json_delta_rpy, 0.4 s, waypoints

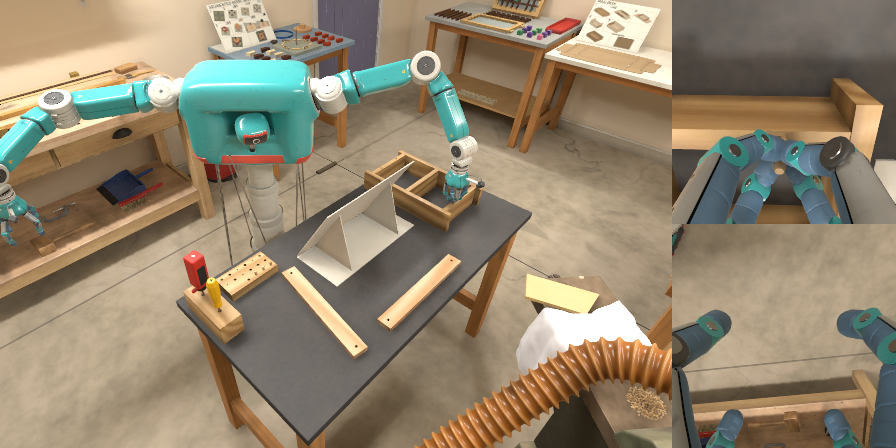R 394 -681 154, -2 -1 -100, -12 -99 1, 92, tips 0 -53 124, 53 0 123, 0 52 123, -53 0 123. L 171 723 102, -1 3 -100, 100 1 -1, 1, tips 0 4 120, 6 0 121, 0 -10 123, -7 0 122. Base. Camera 1399 273 1033, -76 1 -65, 1 100 1

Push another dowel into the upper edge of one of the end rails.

{"right": {"position": {"x": 0.2, "y": 0.2, "z": 0.0}, "thumb": {"thumb_x": 0.0, "thumb_y": -0.2, "thumb_z": 0.0}, "index": {"index_x": 0.3, "index_y": 0.0, "index_z": -0.1}, "middle": {"middle_x": 0.0, "middle_y": 0.0, "middle_z": -0.1}, "ring": {"ring_x": -0.4, "ring_y": 0.0, "ring_z": 0.0}}, "left": {"position": {"x": 0.9, "y": -0.4, "z": -4.1}, "grip": 0.00, "thumb": {"thumb_x": 1.0, "thumb_y": -22.0, "thumb_z": -17.0}, "index": {"index_x": -36.0, "index_y": -3.0, "index_z": -39.0}, "middle": {"middle_x": 2.0, "middle_y": 41.0, "middle_z": -44.0}, "ring": {"ring_x": 34.0, "ring_y": -3.0, "ring_z": -33.0}}}
